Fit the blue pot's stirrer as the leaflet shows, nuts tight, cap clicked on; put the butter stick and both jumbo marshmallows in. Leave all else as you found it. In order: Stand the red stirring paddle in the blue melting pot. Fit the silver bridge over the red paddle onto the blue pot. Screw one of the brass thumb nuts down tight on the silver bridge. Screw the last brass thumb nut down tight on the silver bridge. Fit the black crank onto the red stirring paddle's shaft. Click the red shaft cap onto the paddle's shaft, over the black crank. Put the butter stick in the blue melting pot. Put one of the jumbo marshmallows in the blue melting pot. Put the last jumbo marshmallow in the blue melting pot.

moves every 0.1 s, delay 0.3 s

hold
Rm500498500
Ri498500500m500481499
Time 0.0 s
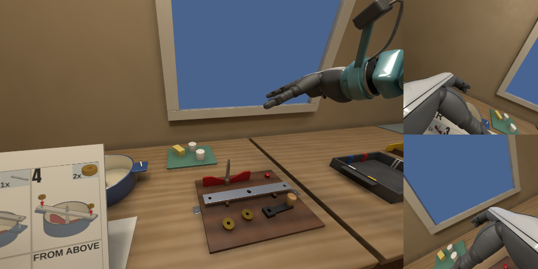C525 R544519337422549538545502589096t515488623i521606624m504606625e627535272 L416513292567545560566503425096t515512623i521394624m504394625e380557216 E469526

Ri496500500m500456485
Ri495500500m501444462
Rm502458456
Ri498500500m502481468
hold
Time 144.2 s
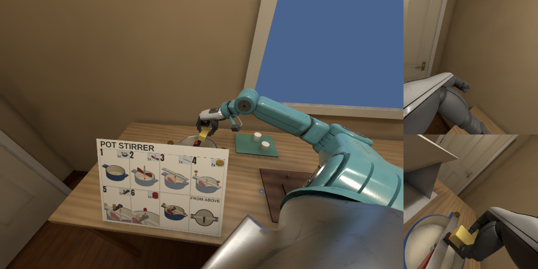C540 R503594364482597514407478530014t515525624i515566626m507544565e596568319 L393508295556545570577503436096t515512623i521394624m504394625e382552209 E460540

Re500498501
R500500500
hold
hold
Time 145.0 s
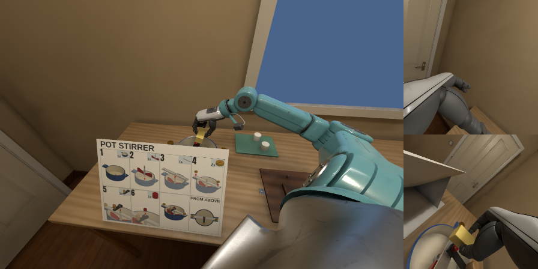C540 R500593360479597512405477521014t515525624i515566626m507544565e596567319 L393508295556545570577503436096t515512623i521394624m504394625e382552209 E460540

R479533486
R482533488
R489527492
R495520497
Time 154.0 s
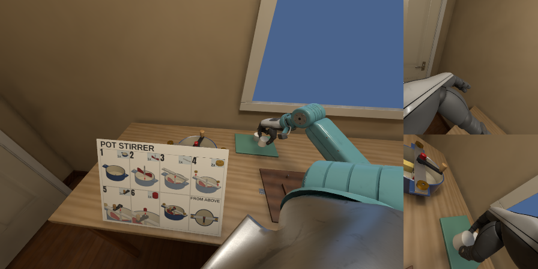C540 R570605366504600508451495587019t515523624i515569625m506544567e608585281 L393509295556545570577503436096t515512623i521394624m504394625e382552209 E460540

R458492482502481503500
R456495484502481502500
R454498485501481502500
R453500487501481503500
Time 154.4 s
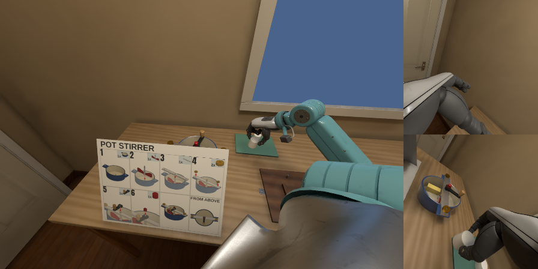C540 R553600357498599512429490570019t515523624i515569625m506544567e608585282 L393509295556545570577503436096t515512623i521394624m504394625e382552209 E460540

R455501489502481503500
R457502492502481503500
R455503495502481503500
R451505499502482503500
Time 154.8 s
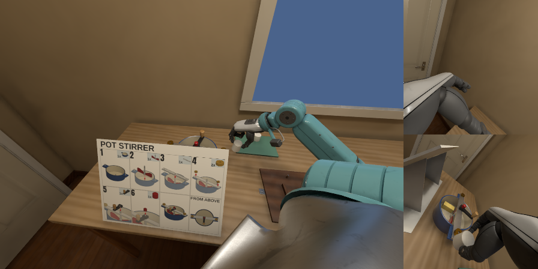C540 R534600352492599513413487548018t515523624i515569625m506544567e606583290 L393509295556545570577503436096t515512623i521394624m504394625e382552209 E460540

R448507503502482503500
R449509508501481503500
R454511512502482503500
R461514513502484503500e469506528
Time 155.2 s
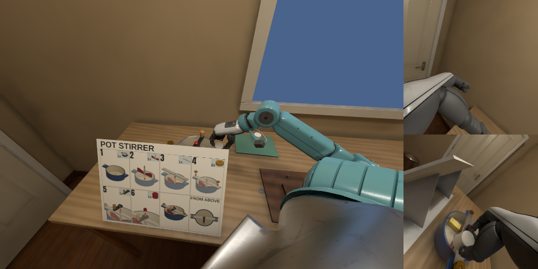C540 R513602351485598512404483523018t515523624i515569625m506544567e602577305 L393509295556545570577503436096t515512623i521394624m504394625e382552209 E460540

R471516509501488503500e472518515
R483518505
R494515502
R498507500501500500500
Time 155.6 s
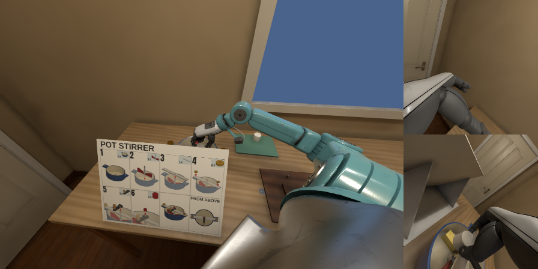C540 R497607355480597510402480500018t515523624i515569625m506544567e591577318 L393509295556545570577503436096t515512623i521394624m504394625e382552209 E460540

R500502500
hold
hold
R500507500
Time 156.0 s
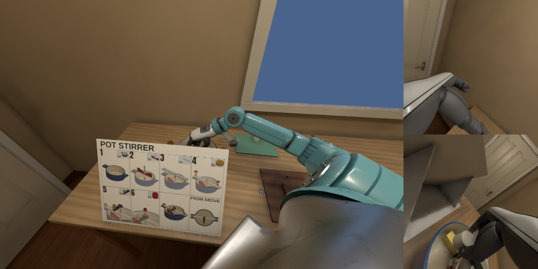C540 R495611355479597510402479499018t515523624i515569625m506544567e589580318 L393508295556545570577503436096t515512623i521394624m504394625e382552209 E460540

R500515500
R501525501
R501530501
R500528501
R500522501
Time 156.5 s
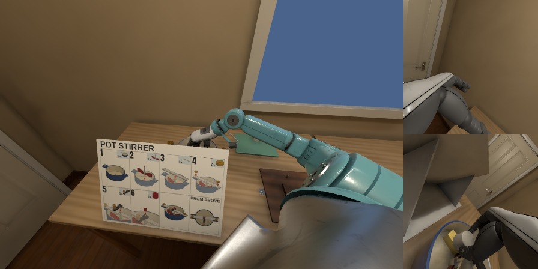C540 R495615356479597511402479499018t515523624i515569625m506544567e589582316 L393508295556545570577503436096t515512623i521394624m504394625e382552209 E460540

R500518500
R500514499
R500507500
hold
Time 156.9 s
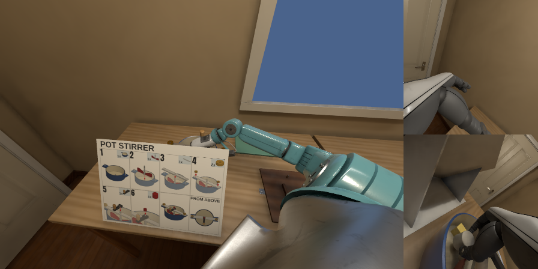C540 R495626356479597510402479499018t515523624i515569625m506544567e588586314 L393508295556545570577503436096t515512623i521394624m504394625e382552209 E460540

R500500500
R500500500
hold
Rt500503500i500498500
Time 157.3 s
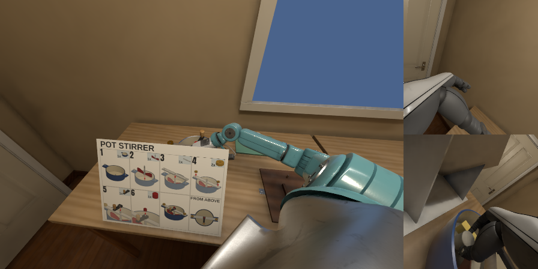C540 R495629356479597510402479499018t515523624i515569625m506544567e587587313 L393508295556545570577503436096t515512623i521394624m504394625e382552209 E460540

Rt499500500i500499500
Rt500499500i500501500
Rt500498500i500502500
Rt500498500i500502500
Rt500497500i500503500
Rt500496500i500503500
Rt500497500i500503500
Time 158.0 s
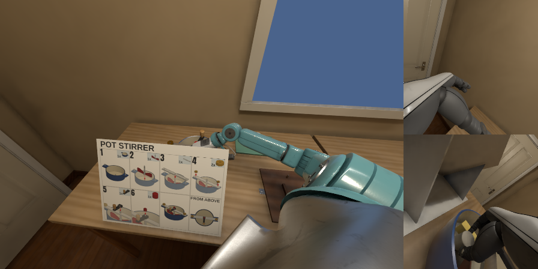C540 R495629356479597510402479499021t515521624i515571625m506544567e587587313 L393508295556545570577503436096t515512623i521394624m504394625e382552209 E460540

Rm500500501
Ri500502500m500499503
Rm500499505
Rt501500500m500499505
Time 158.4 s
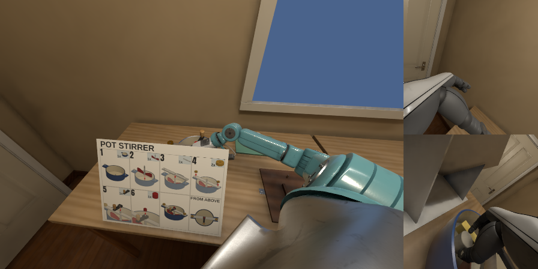C540 R495629356479597510402479499027t514518624i515575625m506544567e587587313 L393508295556545570577503436096t515512623i521394624m504394625e382552209 E460540

R500495500t501499500i500501500m500500504
R500487500
R500475500m500500502
R500464500m500500501
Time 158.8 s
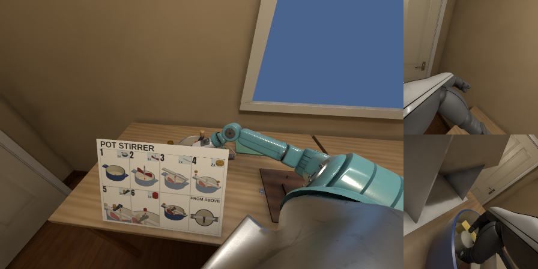C540 R495628356479597510402479499027t515517624i515576625m506543572e588586313 L393508295556545570577503436096t515512623i521394624m504394625e382552209 E460540

R500458500
R501455501
R511462506498503500500t500498500i500503500
R526477514497509500500
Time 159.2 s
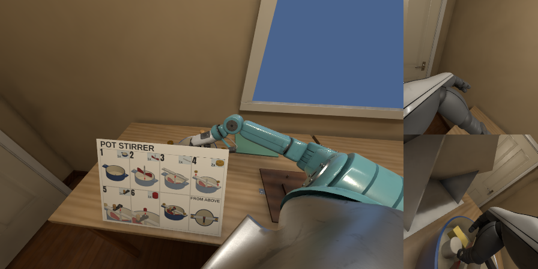C540 R495615356479597511402479499028t515517624i515576625m506543574e589581317 L393508295556545570577503436096t515512623i521394624m504394625e382552209 E460540

R539492520495514500500t500498500
R546501524495516500500e522491483
R549505527495517499500
R550507527495517499500
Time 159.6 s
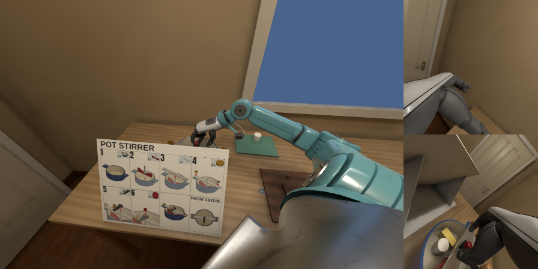C540 R505604361480598509403479511031t515515624i515579625m506543574e596572316 L393508295556545570577503436096t515512623i521394624m504394625e382552209 E460540

R550507527495517499500
R550508527494517499500
R550508527494517499500
R550507527495517499500
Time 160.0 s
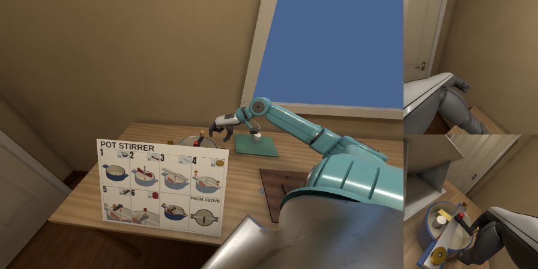C540 R525606372482598506408481535031t515515624i515579625m506543574e602573309 L393509295556545570577503436096t515512623i521394624m504394625e382552209 E460540

R550507527495517499500
R550507527495517499500
R550507527495517498500
R550507527495517498500
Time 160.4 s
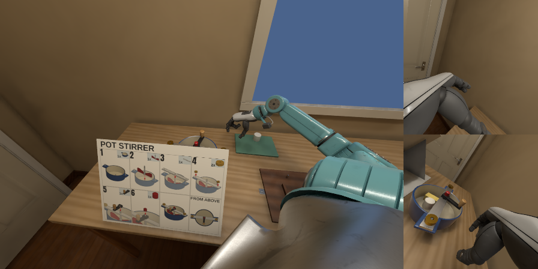C540 R546609383484599502420486558031t515515624i515579625m506543574e604575306 L393509295556545570577503436096t515512623i521394624m504394625e382552209 E460540

R549506527495518499500e500488509
R549506527495518499500e499485512
R545510524495517499500
R536518519495516499500
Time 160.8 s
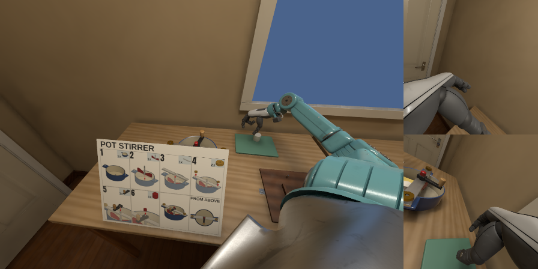C540 R567612393485599498436492577031t515515624i515579625m506543574e604572308 L393509295556545570577503436096t515512623i521394624m504394625e382552209 E460540

R522523512496514499500
R509522506497511499500
R501517502498506499500
R499508500
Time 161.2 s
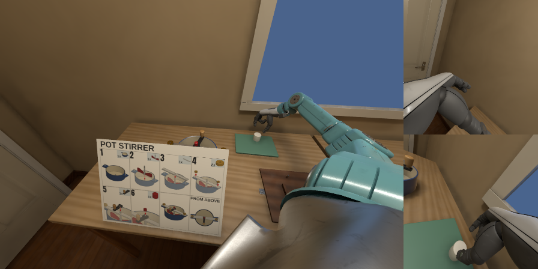C540 R582618401484599494455498589031t515515624i515579625m506543574e601569312 L393508295556545570577503436096t515512623i521394624m504394625e382552209 E460540

hold
hold
hold
R499507500
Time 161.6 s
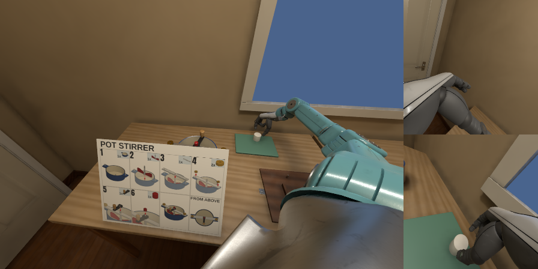C540 R583622402484599493460500592031t515515624i515579625m506543574e601570313 L393508295556545570577503436096t515512623i521394624m504394625e382552209 E460540

R498514500t500504500i500497500
R498517499t500506500i500495500
R498515499i500495500
R499509500t500505500i500495500
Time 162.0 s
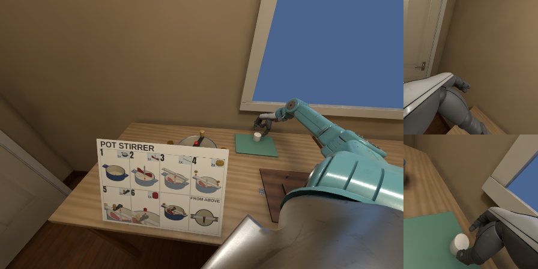C540 R582625402485599493460500592031t515515624i515579625m506543574e600571313 L393508295556545570577503436096t515512623i521394624m504394625e382552209 E460540

R499504500t500504500i500495500
Rt500504500i500495500
Rt500501500i500499500
R500501500t500504499i501495499m500500499
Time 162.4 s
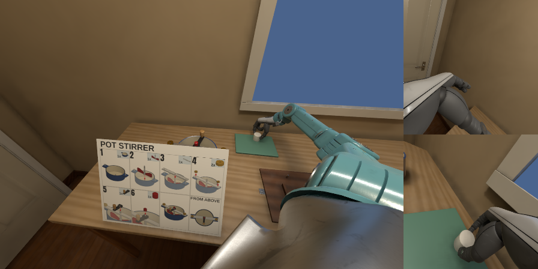C540 R582629401485599493460500592022t515521625i515573625m506543574e599573313 L393508295556545570577503436096t515512623i521394624m504394625e382552209 E460540

Rm500500497
Rt500506499i500493499
Ri500494499m500500497
Rm500500497
R500496499m500500497
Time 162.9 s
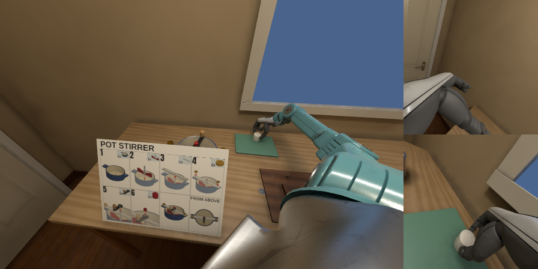C540 R582629401485599493460500592020t515522624i515571625m506543571e599573313 L393508295556545570577503436096t515512623i521394624m504394625e382552209 E460540

R499488499m500500497
R495480497500498499500
R487477493500493498500
R479478488499487498500
R472480483498483498500
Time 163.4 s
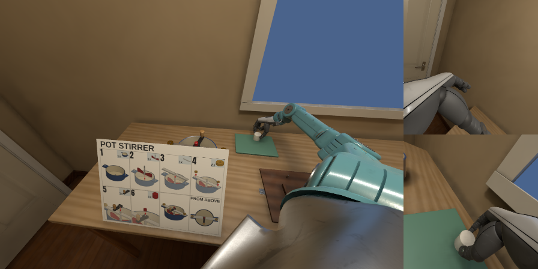C540 R581626401485599493460500592019t515523624i515571625m506543568e600571312 L393508295556545570577503436096t515512623i521394624m504394625e382552209 E460540

R469480481498481497500e504489501
R468480481499481497500e503488503
R468481481499481497500
R468482481499481497500
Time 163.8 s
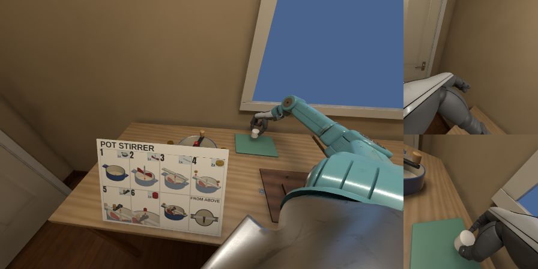C540 R572618395490599489443503582018t515523624i515570625m506543567e603568312 L393508295556545570577503436096t515512623i521394624m504394625e382552209 E460540

R468483481498481497500
R468483481498481497500
R468486481498481497500
R468488481498481498500
